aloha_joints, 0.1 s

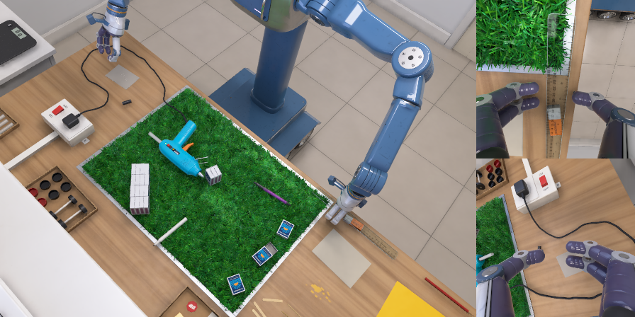R joints 147 7 117 51 -1 52, 587 -234 125, 48 7 -88, -27 -94 -22, 29, tips 0 -24 129, 12 22 131, -12 22 130. L joints 144 76 77 -64 -59 -16, 418 625 -3, -1 -5 -100, -100 -1 1, 45, tips 0 31 130, 12 -30 131, -12 -30 130. Torso joints 653. Camera 1082 637 1141, -44 -27 -86, -66 74 10
[2.520, 1.323, 1.340, -1.119, -1.027, -0.285, 0.35, 0.000, 0.031, 0.130, 0.012, -0.030, 0.131, -0.012, -0.030, 0.130, 2.563, 0.129, 2.042, 0.895, -0.017, 0.911, 0.23, 0.000, -0.024, 0.129, 0.012, 0.022, 0.131, -0.012, 0.022, 0.130, 0.653]

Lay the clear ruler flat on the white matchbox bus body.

[2.493, 1.309, 1.335, -1.095, -1.006, -0.295, 0.35, 0.000, 0.032, 0.130, 0.012, -0.031, 0.130, -0.012, -0.030, 0.130, 2.564, 0.128, 2.043, 0.904, -0.017, 0.904, 0.23, 0.000, -0.024, 0.130, 0.012, 0.022, 0.130, -0.012, 0.022, 0.130, 0.653]
